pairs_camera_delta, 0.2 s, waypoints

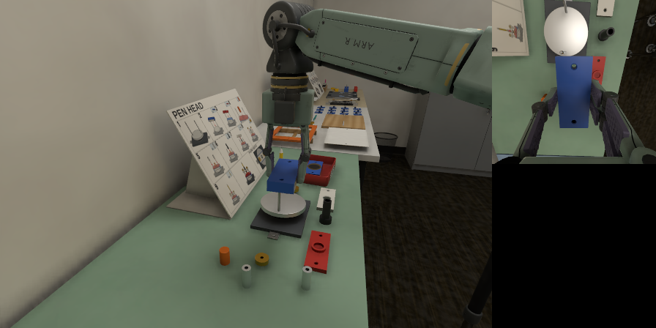R 77 9 524, 2 92 38, 95 9 -28, 47. Camera 1186, -2 -92 -38

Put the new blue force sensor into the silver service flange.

position x=+6 y=-23 z=+49 rotation rx=+0.0 ry=+1.4 rz=+0.6 grip=-10
